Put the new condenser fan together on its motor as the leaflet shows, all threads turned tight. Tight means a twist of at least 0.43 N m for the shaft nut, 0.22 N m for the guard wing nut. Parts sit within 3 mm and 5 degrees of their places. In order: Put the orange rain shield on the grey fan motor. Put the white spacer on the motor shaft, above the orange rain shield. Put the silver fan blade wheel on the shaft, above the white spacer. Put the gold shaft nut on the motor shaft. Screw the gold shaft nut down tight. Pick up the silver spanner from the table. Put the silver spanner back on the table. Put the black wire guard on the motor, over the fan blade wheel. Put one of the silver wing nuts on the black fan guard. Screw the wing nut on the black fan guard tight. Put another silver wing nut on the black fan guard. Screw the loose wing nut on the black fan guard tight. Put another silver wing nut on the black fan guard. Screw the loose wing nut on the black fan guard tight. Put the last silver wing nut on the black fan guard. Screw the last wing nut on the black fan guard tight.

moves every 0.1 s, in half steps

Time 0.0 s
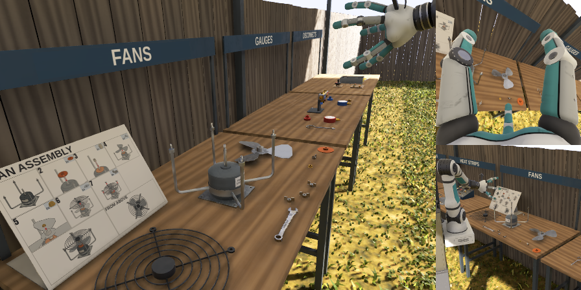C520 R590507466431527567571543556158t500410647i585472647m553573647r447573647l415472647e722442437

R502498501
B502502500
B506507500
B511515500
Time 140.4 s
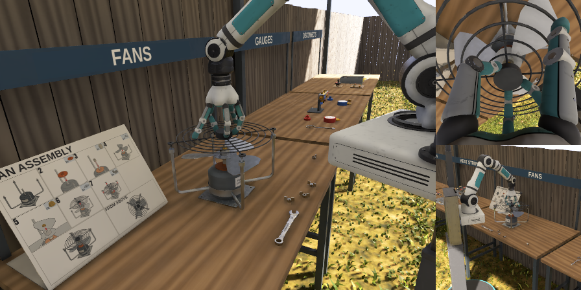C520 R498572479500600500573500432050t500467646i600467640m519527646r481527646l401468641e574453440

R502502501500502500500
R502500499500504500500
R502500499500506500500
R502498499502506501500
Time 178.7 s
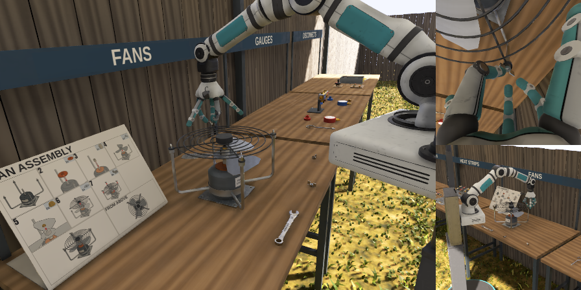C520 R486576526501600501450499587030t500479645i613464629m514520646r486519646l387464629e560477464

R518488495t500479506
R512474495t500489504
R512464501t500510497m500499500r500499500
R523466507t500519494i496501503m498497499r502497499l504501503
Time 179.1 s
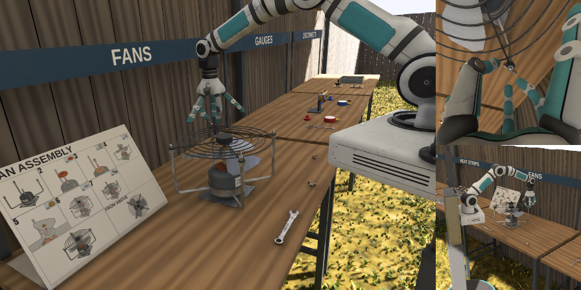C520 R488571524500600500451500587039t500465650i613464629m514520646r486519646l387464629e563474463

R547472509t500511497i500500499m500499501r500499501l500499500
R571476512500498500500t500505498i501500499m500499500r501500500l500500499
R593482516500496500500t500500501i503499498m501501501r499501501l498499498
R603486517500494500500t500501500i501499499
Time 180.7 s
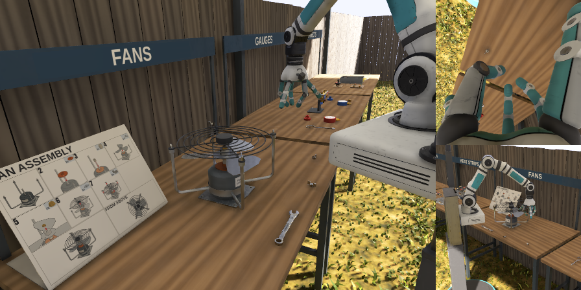C520 R571567539500600500439500579030t500477647i613463629m514519647r486518647l387463629e602450459

R595548517500494500500
R585564514501496498500
R568580509501496498500
R552592507501494498500
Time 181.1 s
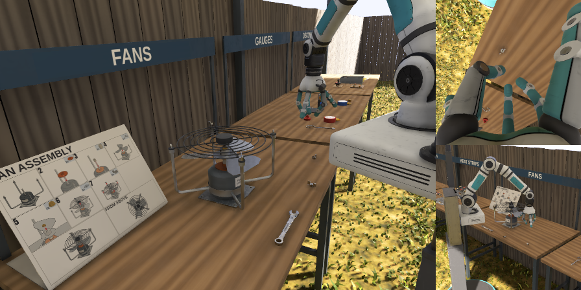C520 R589581543500600500436500577030t500477647i613463629m514519647r486518647l387463629e606454466

R534602504
R520604502502496501500
R509604498502496501500
R503602497
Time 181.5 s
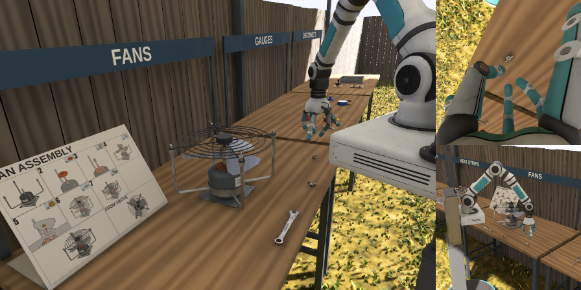C520 R594603543500600500434500575030t500477647i613463629m514519647r486518647l387463629e606463478

R501588498
R501570498
R501548498
R501530498
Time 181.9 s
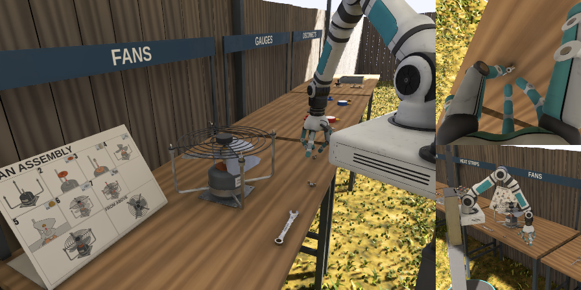C520 R594619543500600500433500575030t500477647i613463629m514519647r486518647l387463629e604472487

R501514498
hold
hold
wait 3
R501496498
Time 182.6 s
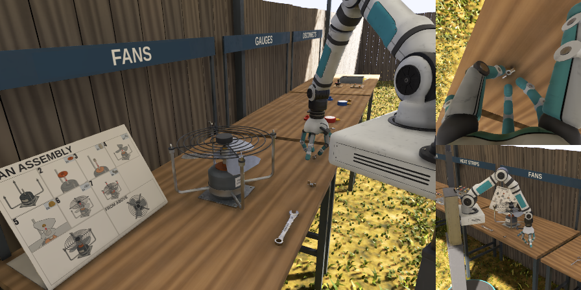C520 R594621543500600500433500575030t500477647i613463629m514519647r486518647l387463629e604473488

hold
hold
hold
R501506498500498500500
R499514498
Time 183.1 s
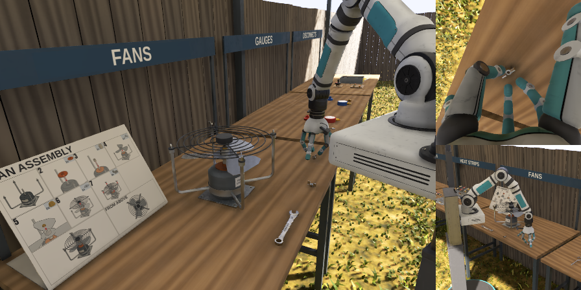C520 R594621543500600500433500574030t500477647i613463629m514519647r486518647l387463629e604474488

R499522498
R501524498t500502500m499498500r501498500
R502520499t500505500m496496500r503496500
R502512499t500508500m494493500r505493500
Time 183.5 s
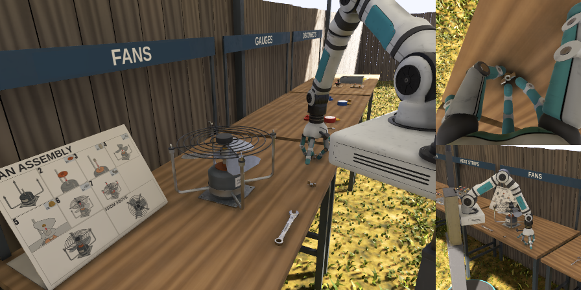C520 R594626543500600500433500574027t500479647i613463629m513517647r487517647l387463629e603477490

Rt500505500m496495500r504496500
R501500498t500505500m497495500r504495500
Rt500501499m499498499r501498499
Rt500505498i497501502m497496498r503496498l503501503
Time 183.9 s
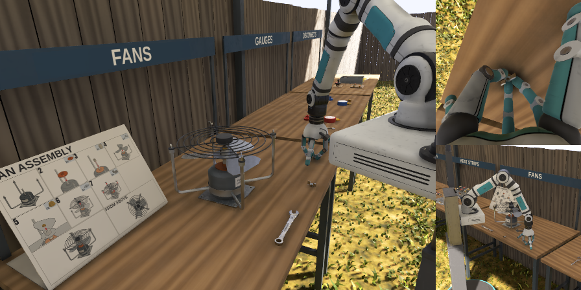C520 R594627543500600500433500574013t500486647i613463629m509512647r491512647l387463629e603477490

R501498498t500507497i494502505m496495497r504495497l506502505
R501482498i494502505l506502505
R500460500i494502505l506502505
R502436499500502500500i494502505r503495497l506502505
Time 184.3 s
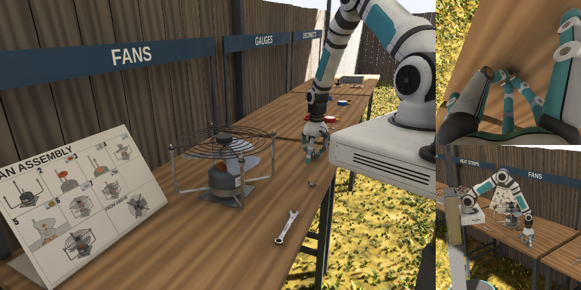C520 R594625543500600500433500574010t500487646i608465633m507510646r492511646l393465633e604475489

R502418499500504500500t500503498i494502505m498498499r502497498l506502505
R501404498500508500500i494502504l506502504
R501396498500510500500i494502504l506502504
R497392495498512499500t500505498m498497498r502496498l505502503
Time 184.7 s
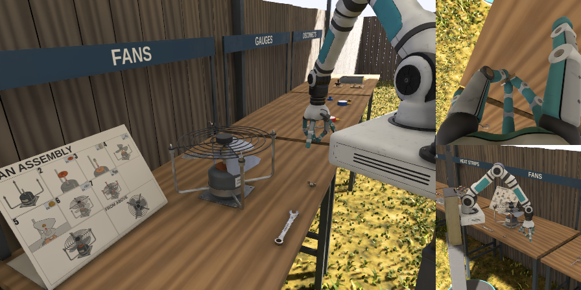C520 R594604543500600501437500577010t500487646i600468640m507510646r492511646l400467639e606463478

R494392492498514499500t500505497i494502503m497496497l506502503
R485396485500516500500t500506497i494502503r503495497l506502503
R478400475500516500500i494502503l506502503
R464408460499516502500i495502503m498497498l505502503
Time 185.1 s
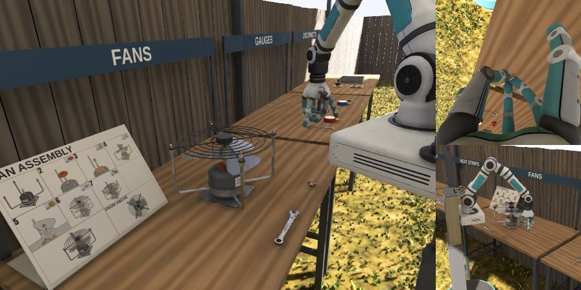C520 R591582540500600501446500584009t500487646i593470643m507510646r492511646l407470643e607453464

R452420451499516502500
R442438440498518499500
R434454433498518499500
R429470428498518499500
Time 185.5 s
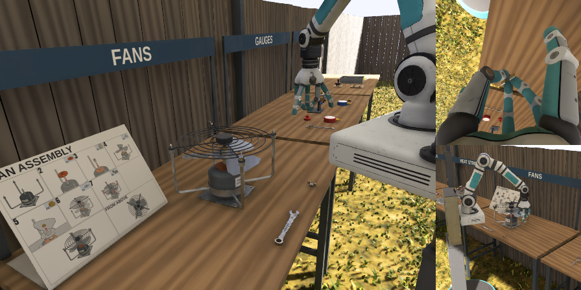C520 R578568528500600500457500590009t500487646i590471645m507510646r492511646l410471645e606446450

R428482423499516502500
R428492423499516502500
R426498425499516502500
R426502425500516500500
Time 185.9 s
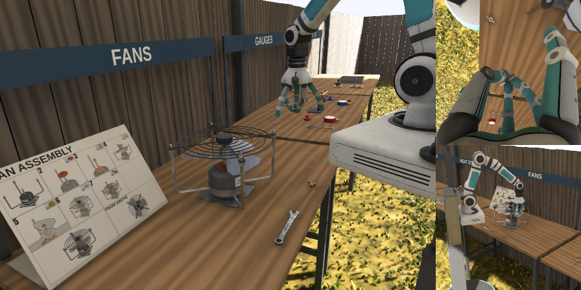C520 R562566512500600501469500595009t500487646i590471645m507510646r492511646l410471645e604443441

R428502423498514501500
R430506426498512501500
R433510429499512502500
R442514440499510502500
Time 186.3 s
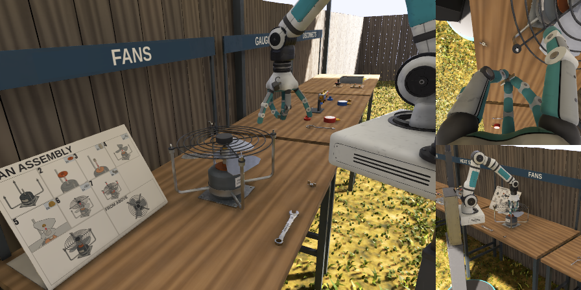C520 R546568496501600500478500598009t500487646i590471645m507510646r492511646l410471645e601443437

R457516454499506502500
R476520474
R491520489t500504498i501499499m498500499r502497498l499499499
R499512496i503499498m498500500l496499498
